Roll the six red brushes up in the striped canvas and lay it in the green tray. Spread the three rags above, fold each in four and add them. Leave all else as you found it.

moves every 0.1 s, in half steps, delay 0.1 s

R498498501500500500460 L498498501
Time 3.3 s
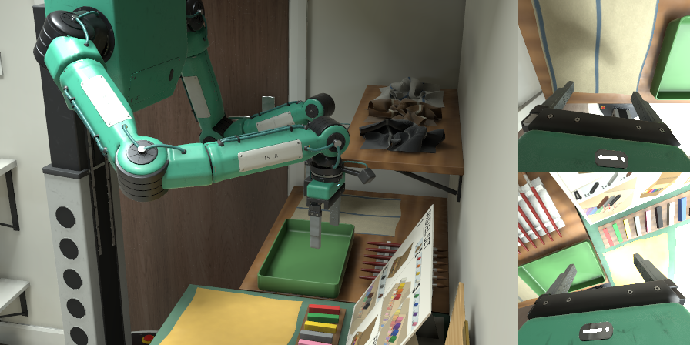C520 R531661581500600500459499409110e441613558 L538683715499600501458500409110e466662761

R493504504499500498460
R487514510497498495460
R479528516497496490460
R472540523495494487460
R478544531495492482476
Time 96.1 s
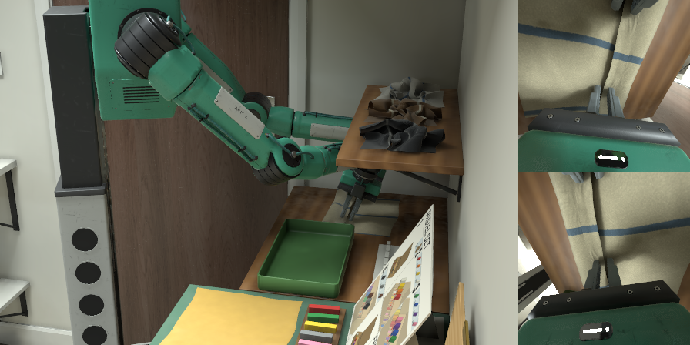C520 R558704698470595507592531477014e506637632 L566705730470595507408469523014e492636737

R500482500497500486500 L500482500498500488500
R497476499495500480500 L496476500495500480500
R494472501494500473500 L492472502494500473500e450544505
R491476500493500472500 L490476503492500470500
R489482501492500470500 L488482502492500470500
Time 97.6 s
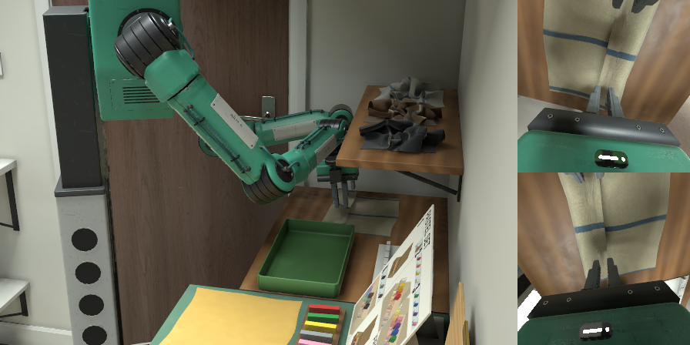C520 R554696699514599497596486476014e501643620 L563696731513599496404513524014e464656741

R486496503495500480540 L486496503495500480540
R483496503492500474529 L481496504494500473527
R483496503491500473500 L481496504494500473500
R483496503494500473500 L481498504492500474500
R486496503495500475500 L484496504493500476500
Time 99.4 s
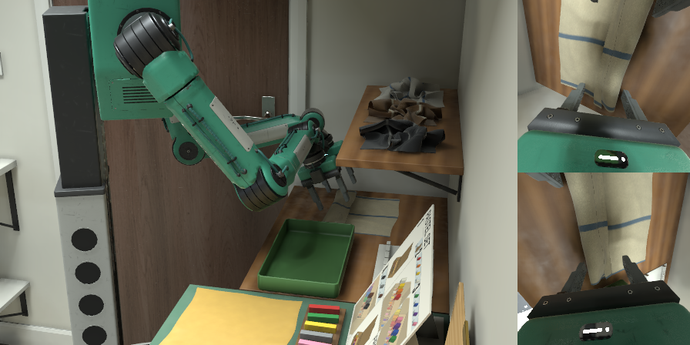C520 R549695700539591490589459478078e497646618 L558696732539591490411540522071e446663743

R505510497507500521500 L503510498505500520500
R505512497506500527500 L505512497506500527500
R505512497508500530500 L505512497508500530500
R503514498508500530500 L503512498508500530500
R502516496507500528500 L502512499507500528500
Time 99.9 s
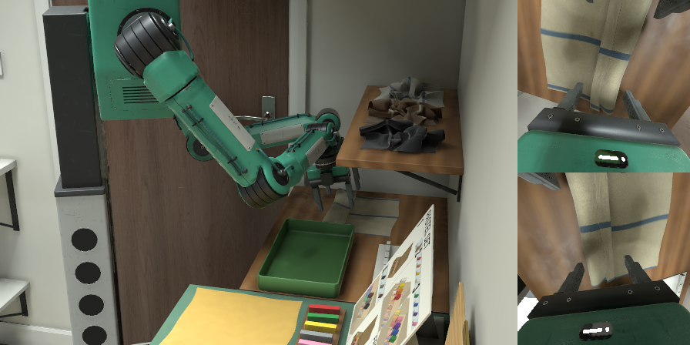C520 R551699700517599496596483476078e498645620 L560699732517598496404517524078e459658742

R502516499507500524500 L501516497507500524500
R502520499505500518500 L501522497505500518500
R502526499502500512500 L499526498503500514500
R501524497502500508500 L500522500502500508500
R499516498 L500516500501500506500
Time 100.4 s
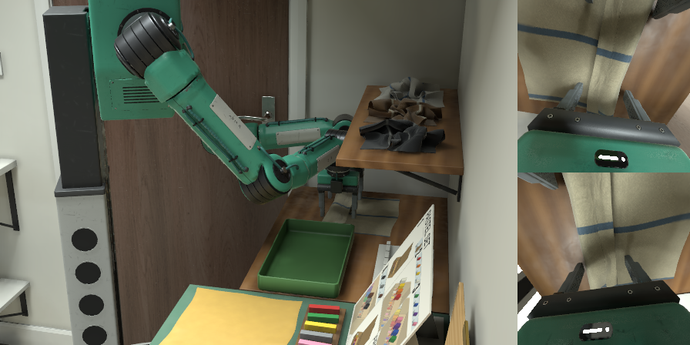C520 R552705699501600499597499476078e499644623 L560706732501600500403501524078e467655741

R497506499501500502500 L499506498
hold
L497498499
hold
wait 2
R499498498500500500497 L498498501500500500497
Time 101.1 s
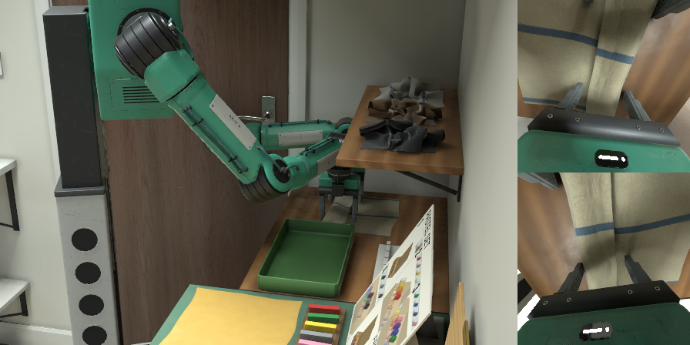C520 R552706699500600500597500476078e499644623 L560707732499600500403500524078e468654741

hold
R497498499500500500497 L497498499500500500497
hold
R497498499500500500497 L499498498500500500497
hold
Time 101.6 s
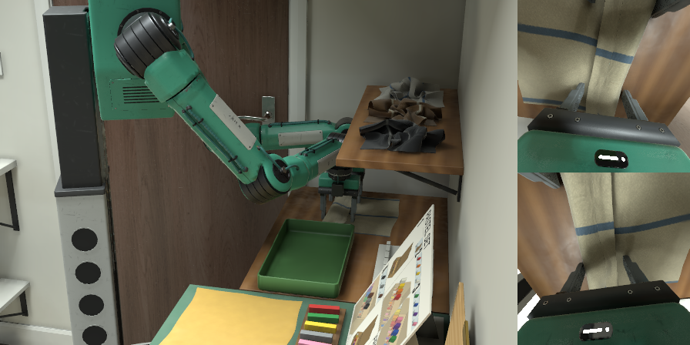C520 R552706699500600500597500476069e499644623 L560707732499600500403499524069e468654741

R500498500500500500497 L499498498499500498497
L497498499
R498498501500500500497 L498498501500500500497
R497498499 L498498501
R497498499500500500497 L497498499502500499497
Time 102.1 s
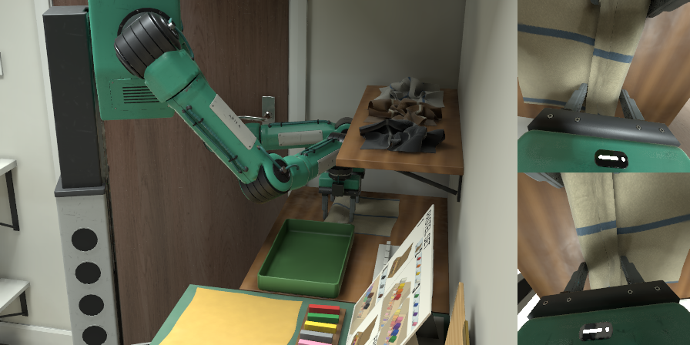C520 R552706699500600500597500476063e499644623 L560707732500600499403500524063e468654741

L497498499
R497498499500500500497 L497498499500500500497
hold
R499498498500500500497 L500498500500500500497
hold
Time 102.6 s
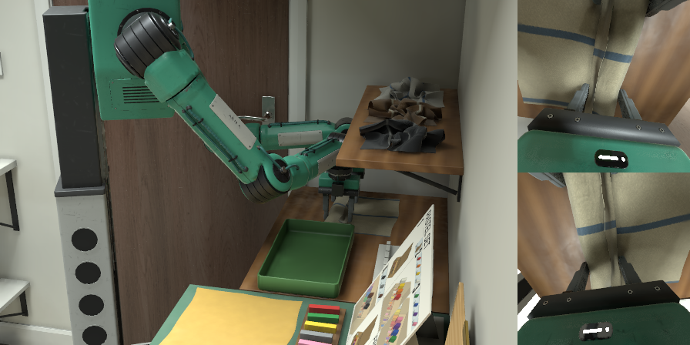C520 R552706699499600499597500476054e499644623 L560707732500600500403500524054e468654741

R499498498501500497497 L497498499500500500497
L497498499
R497500499500500500497 L497498499500500500497
hold
R498498501500500500497 L498498501500500500497
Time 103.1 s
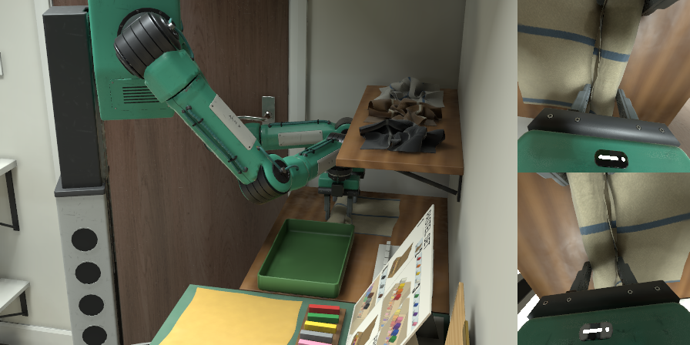C520 R552706699500600500597500476048e499644623 L560707732500600500403500524049e468654741

hold
R498498501500500500497 L497498499500500500497
hold
R499498498500500500497 L499498498500500500497
hold
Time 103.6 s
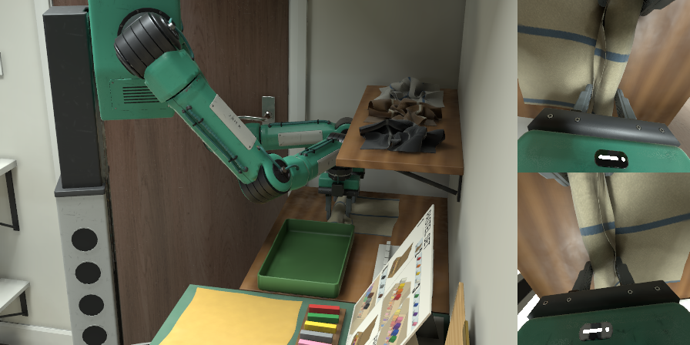C520 R552706699500600500597500476040e499644623 L560707732499600500403500524041e468654741

R499498498500500500497 L499498498500500500497
L497498499
R497498499500500500497 L498498501500500500497
hold
R497498499500500500497 L497498499500500500497
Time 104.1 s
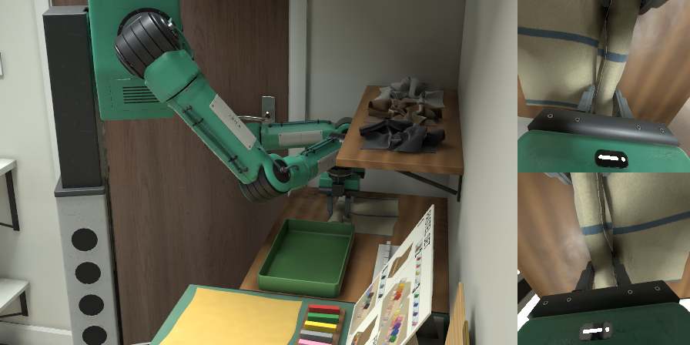C520 R552706699500600500597500476035e499644623 L560707732499600500403499524036e468654741

hold
L498500501502500499497
hold
hold
hold
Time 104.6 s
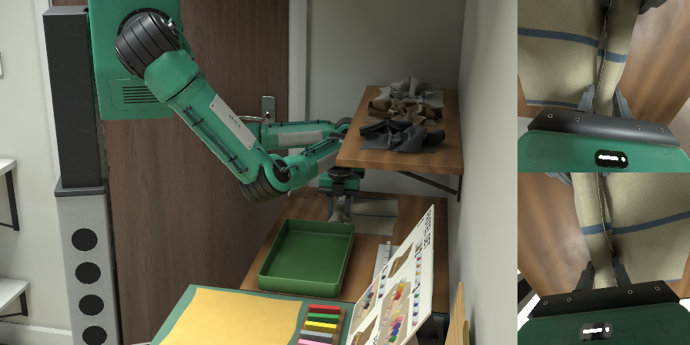C520 R552706699500600500597500476035e499644623 L560707732500600500403500525036e468654741

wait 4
R496496500502500503500 L497498499500498504500
R494494501502500508500 L494494501502498508500
R492492502503500514500 L491492500503500514500
R489488501504500519500 L489490501505500518500
R488488502505500520500 L489488501504500519500
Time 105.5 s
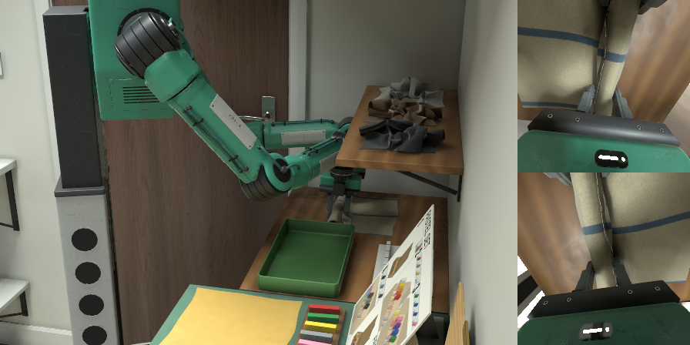C520 R551705700491600502597510476035e500643624 L559706732490599502404490524036e472652741

R485490502506500519500 L485490502505500520500
R483490503506500519500 L485490502505500520500
R483492503505500520497 L485492502506500519497
R484492504505500520497 L483494503506500519500
R481494504505500520500 L481494504505500520497
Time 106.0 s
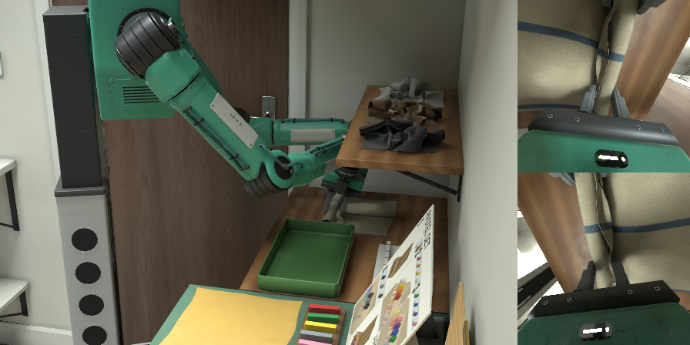C520 R547703701472596507593528477029e501642627 L555704733472596507407472523030e478648740

R483494503505500518497 L482494505505500520500
R483494503505500518500 L484494504505500520497
R483494503505500520497 L483494503506500519500
R484494504505500520500 L483492503505500518497
R486494503504500519497 L485494502505500518500
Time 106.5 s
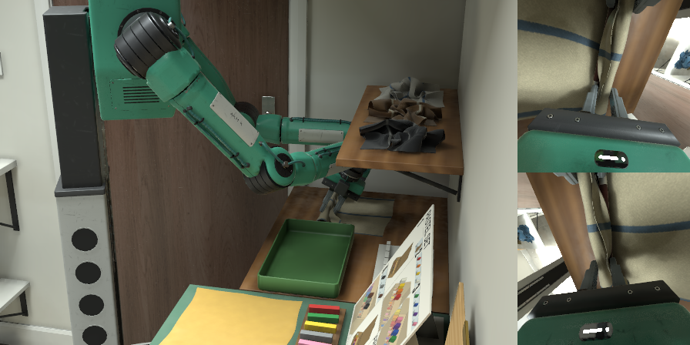C520 R543702702456589511586546478023e501641631 L551703734456589511414454522021e484644739

R486496503504500516500 L490494499503500514497e534472524
R485496502504500516497 L487496498503500517500e542462557
R485496502505500518500 L484496504504500519497e547454558
R488494502505500518497 L483496507504500519500e543456531
R489494501503500514500 L487494505503498514497e533464509
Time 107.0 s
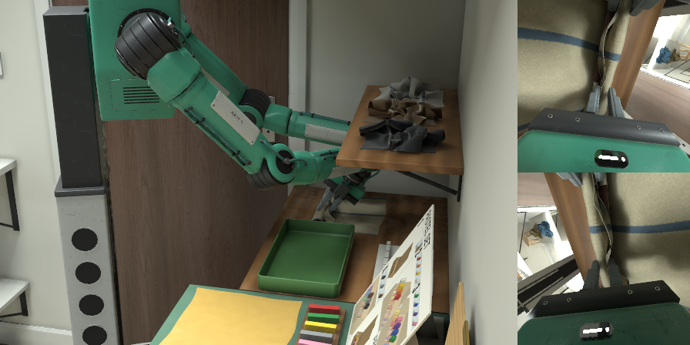C520 R540701702442580514578560481015e502640634 L549702734442580515422440520016e493635749

R491496500502500508497 L492494502502498508500e523476500
L496496500502500503497
R496498498500500500497 L496498500
L497498499500500500497
hold
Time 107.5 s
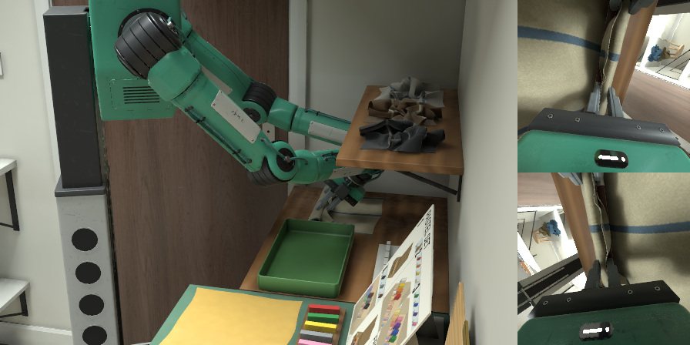C520 R539701703439578515576562481013e503639635 L548702735439578515425437519015e495633750

hold
hold
hold
hold
hold
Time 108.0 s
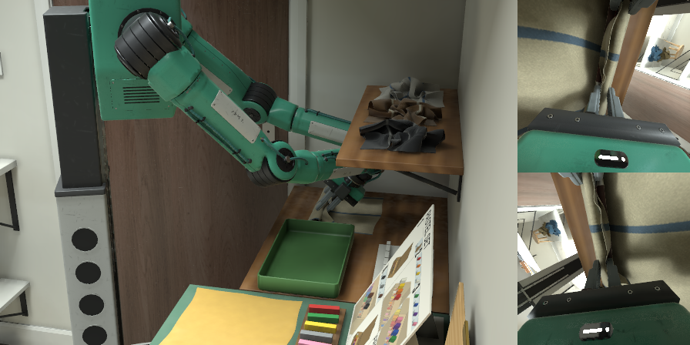C520 R539701703439578515576562481013e503639635 L548702735439578515425437519015e495633749

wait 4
R497500499
Re507476512 Le509476488
Re507464517 Le514462480
Re507456521 Le517450474
Re506456522 Le519448468
R497498499500500500500e507456524 Le521446467
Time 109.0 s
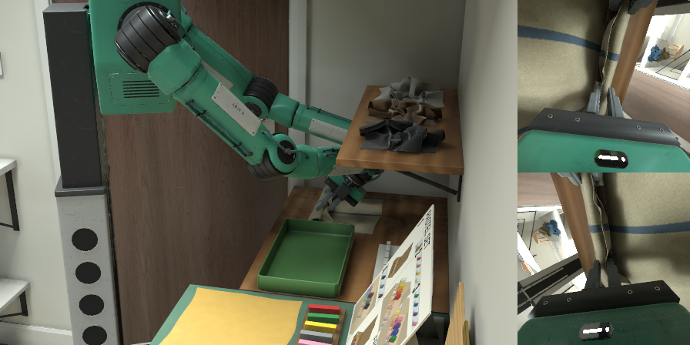C520 R539701703439578515576563481013e503632638 L548702735439577515425437519014e497625746

R496496498e506462522 Le520452470
Re504474516 L497496499
hold
R497498499
hold
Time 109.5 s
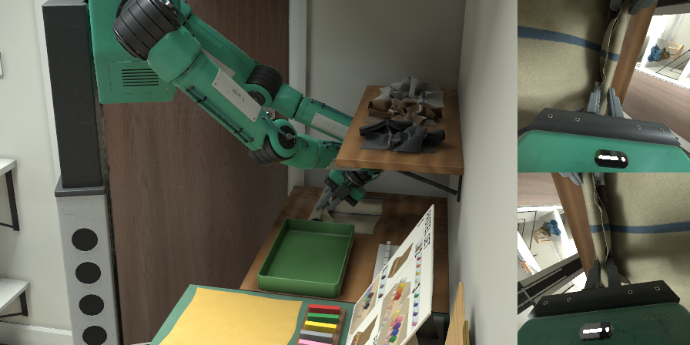C520 R539701703439578515576563481013e503627640 L548702735439578515425437519015e499618742

hold
hold
hold
Le504496484
hold
Le502498480
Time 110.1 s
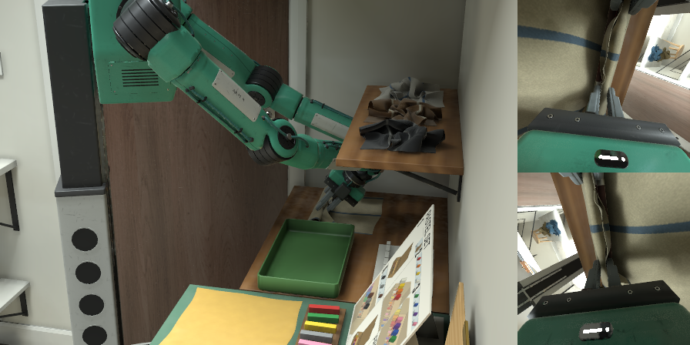C520 R539701703439578515576563481013e503627640 L548702735439578515425437519015e498619741

hold
L496496500e504494484
Le506492487
hold
hold
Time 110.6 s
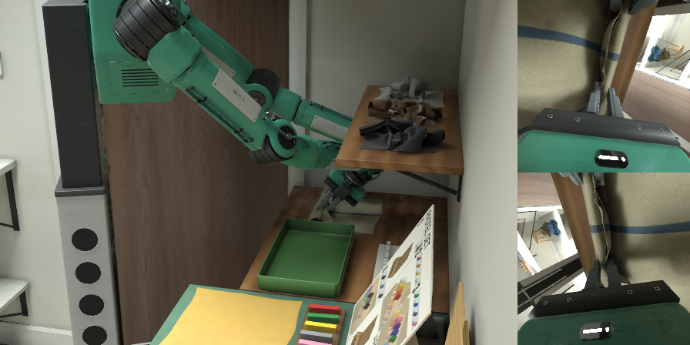C520 R539701703439578515576563481013e503627640 L548702735439578515425437519015e497620739

R496496498499500498496 L496494500500498496495
R495492499499500494504 L494492501498498492500
R493490500497500490500 L490490503497500490500
R489488501497498486500 L488488502498500488500
R487488501497498486500 L486488503497500486500
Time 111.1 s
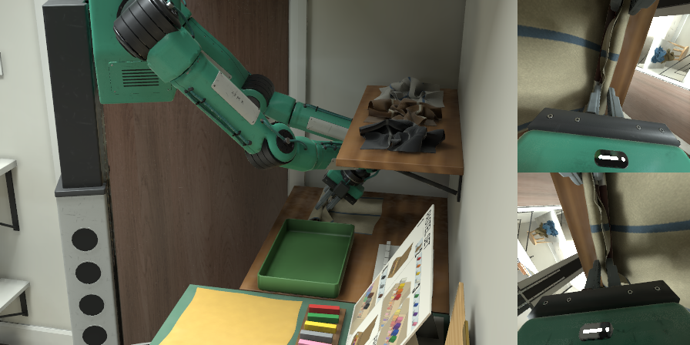C520 R539700703443581514579558480013e501630636 L547701735443581514421442520014e490628745

R482490501497500486500 L481490504497500486500
R480494502498500488500 L480494505498500488500
R479498503497500490500 L478498506499498489500
R480498505497500490500 L479498507497498490500
R479498503497500490500 L480498505498500492500
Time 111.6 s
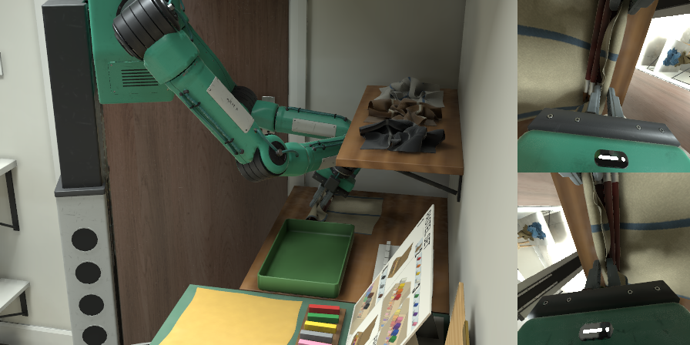C520 R534698704453588511585548479013e496635631 L543699736453588511415452521014e478637751

R479498503498500492500 L480498505500500491500
R479498503498500492500 L480498505500500491500
R482498501499500494500 L481500504498500492500
R487498501500500496500 L486498503
R493498500 L492498502501500497500
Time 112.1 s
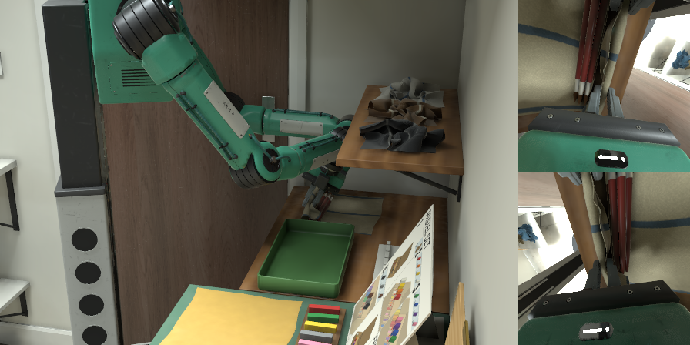C520 R530698705460591510588541478013e493638628 L538699737460591510412459522014e470642755

hold
hold
L500498500500500500500
hold
R498500497 L500500500
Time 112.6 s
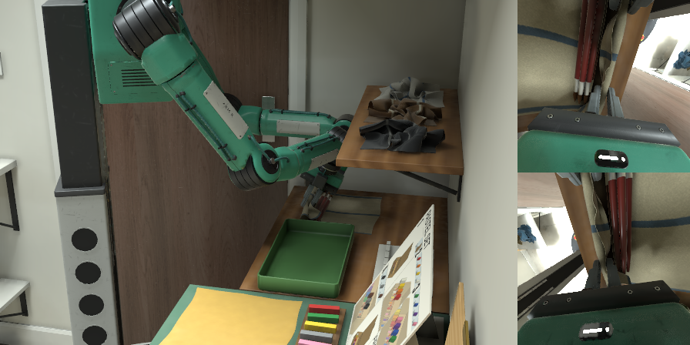C520 R529698705460591510589541478013e493638628 L538699737460591510412459522014e470642755

Re505484504 Le506486494
Re504472507 Le505474493
R498498497499500498500e501466511 Le507464492
Re499464514 Le507462492
Re501466513 Le508464493
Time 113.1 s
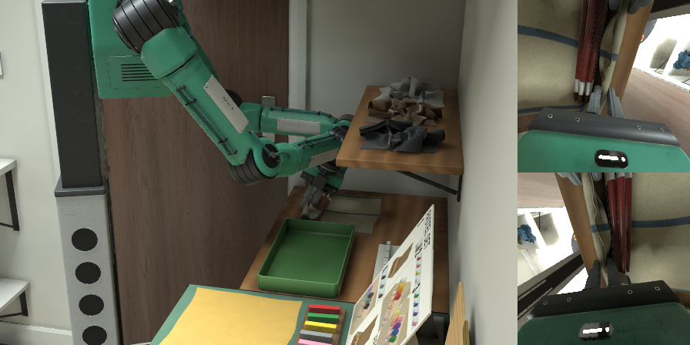C520 R529698705461591510589540478013e492632629 L538699737460591509412459522014e470636754

R497498499e502470512 L500498500502500499504e509470495
Re503480510 Le507480496
hold
hold
hold
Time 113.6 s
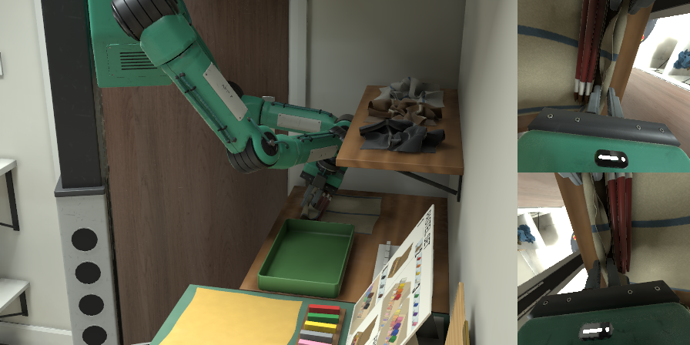C520 R529698705461592510589540478013e492628630 L538699737460591510412459522014e471632753

hold
hold
hold
hold
Le501502481
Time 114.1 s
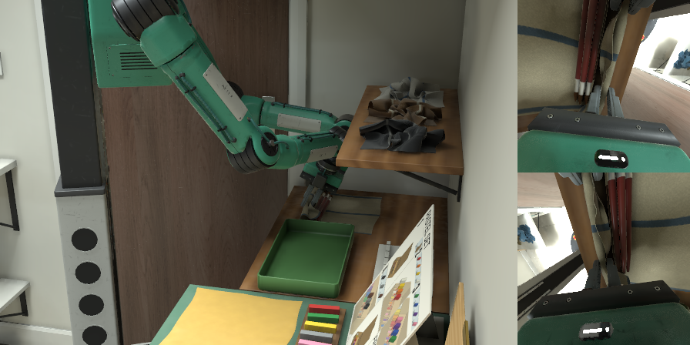C520 R529698705461592510589540478013e492628630 L538699737460591510412459522014e471632753

Le497504467
Le496506461
Le498502469
L498498501
hold
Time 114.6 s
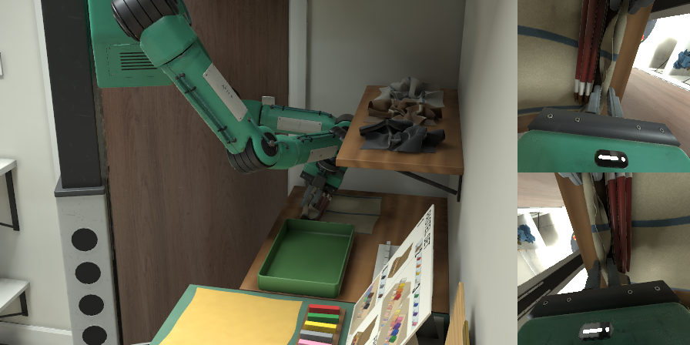C520 R529698705461592510589540478012e492628630 L538699737460591510412459522014e469634746

hold
hold
R495500499499500503500 L496498500501498502500
R492502498501500506500 L494500501500500504500
R488504500503498510500 L490504503502500508500
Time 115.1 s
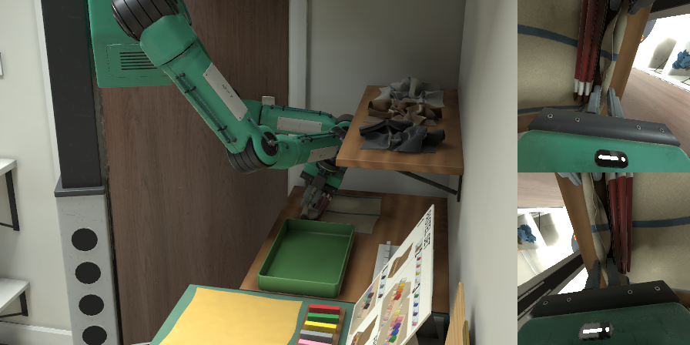C520 R529699705459591510588542478012e492628630 L537699737459591510412457522014e469633746

R487504501502498512500 L488506502504500511500
R487506501502500512500 L488504502505500513500
R487506501502500512500 L487504505504500511500
R485506502502500512500 L487506505504500511500
R485504502502500512500 L486506503504500511500
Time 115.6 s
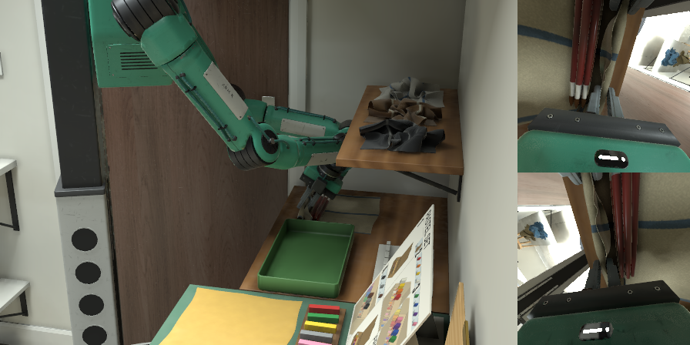C520 R526701706449585512583552479012e492628634 L534702738449585512417448521014e473631745

R488504500503500510500 L489504501503500510500
R491502500502500508500 L492502502502500508500
L495500503
hold
hold
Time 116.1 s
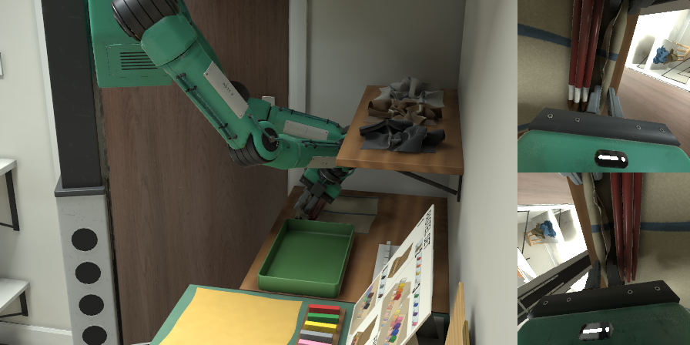C520 R524702706444582514579557480012e493627636 L533703739444582513421442521014e475630744

hold
R498498497500500500511
hold
hold
hold
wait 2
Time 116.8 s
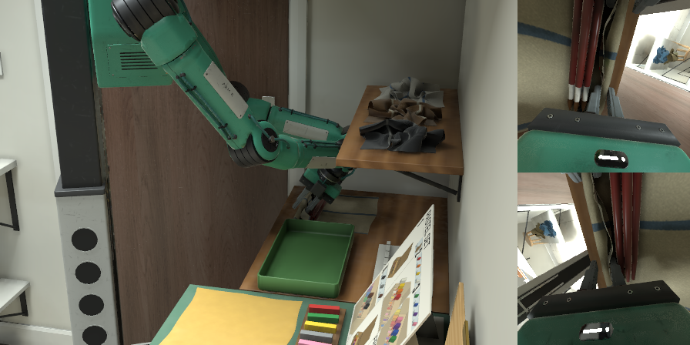C520 R524702706444582514579557480023e492627636 L533703739444582514421443520014e475630744

R505488497
R511478496
R516468496501500497500
R516464496499500494500
R509472495495498482500
R502484496491498473500
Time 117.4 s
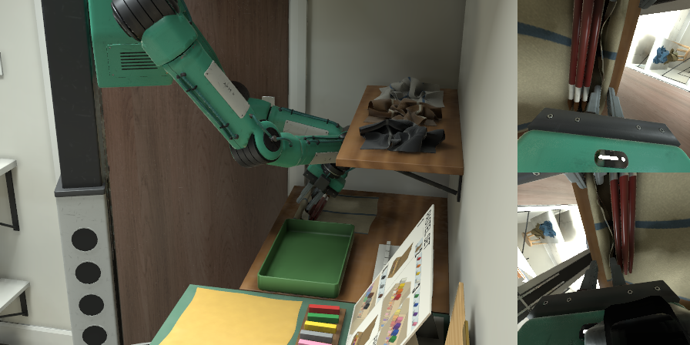C520 R528695705447584513581555479023e494627632 L533703739444582514421443520014e475630744

R496492498491500468500
R496490500492500466500
R493492500492500466500
R494494501492500466500
R494498501493500467500
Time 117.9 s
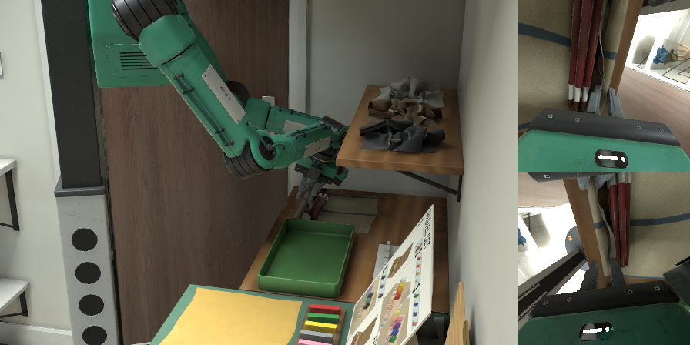C520 R527693705474597506594526477023e489631625 L533703739444582514421443520014e475630744

R494498501493500467500
R495500499490500467500
R493504500490500467500
R494506501490500467500
R494506501492500466500
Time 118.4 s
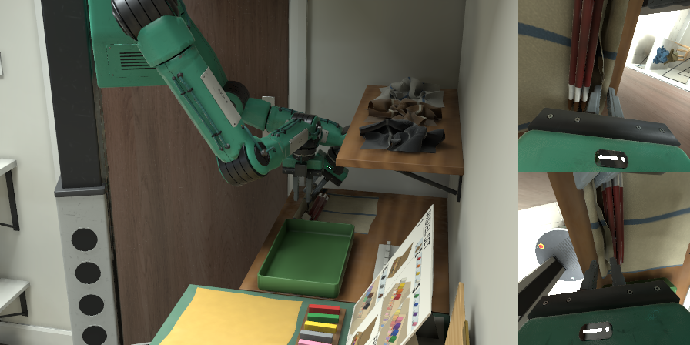C520 R526694706505600498597495476023e486633621 L533703739444582514421443520014e475630744

R494504501492500466500
R493504500492500466500
R493502500490500467500
R493502500491500468500
R494502501493500467500
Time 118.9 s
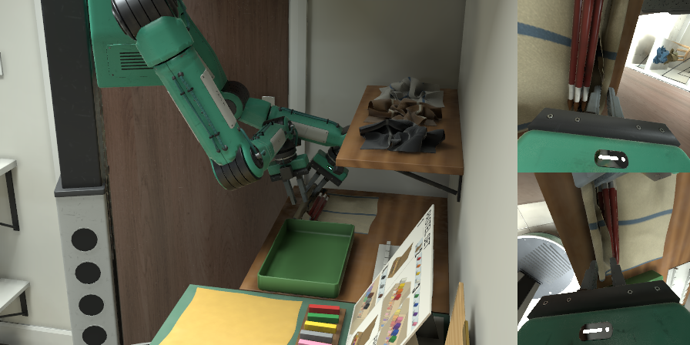C520 R525695706535593490590464478023e482635622 L533703739444582514421443520014e475630744

R494502501492500466500
R491502500492500466500
R491500500490500467500
R491500500490500467500
R493500500491500468500
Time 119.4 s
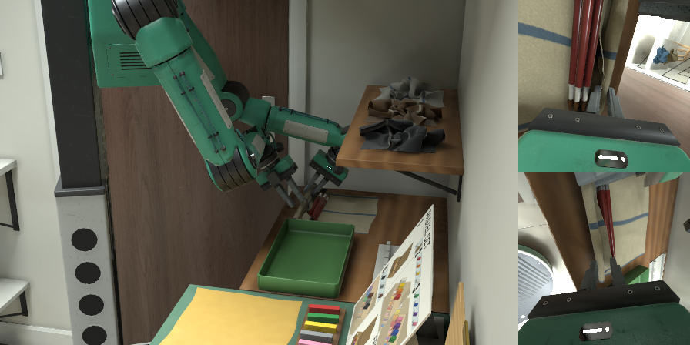C520 R523696706562577484575436482023e479636625 L533703739444582514421443520014e475630744

R493500500494500473500
R496498500495500480500
R496498500e505498509
hold
hold
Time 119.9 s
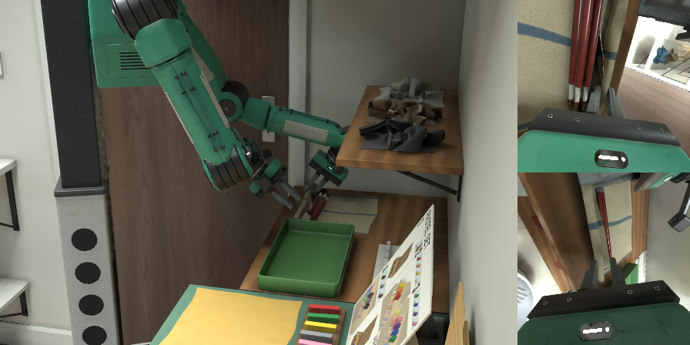C520 R522696707574564481562423485023e478637627 L533703739444582514421443520014e475630744

R499498498500500500500
hold
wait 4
R499502498
R501506497501500502500
R502510499502500503500
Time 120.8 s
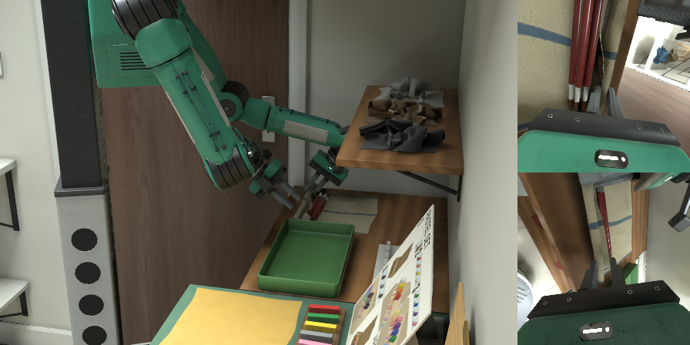C520 R522696707574564481563423485023e478637627 L533703739444582514421443520014e475630744

R505514497501500506500
R507514496
R510512497
R510510497
R510510497
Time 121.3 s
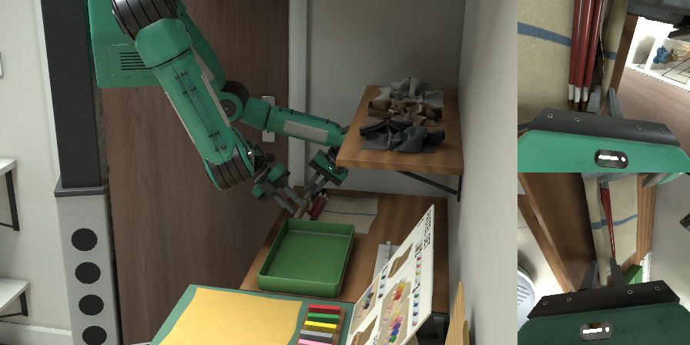C520 R525700706572567482565426484023e478637628 L533703739444582514421443520014e475630744

R509508495
R505506497
R503502498
hold
hold
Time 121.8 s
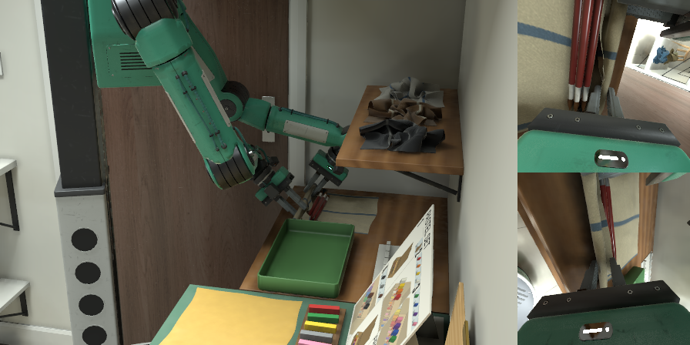C520 R527702706572567482565426484023e479636628 L533703739444582514421443520014e475630744

R497498499
R497498499500500500494
hold
R497498499500500500494
hold
R499498498500500500496
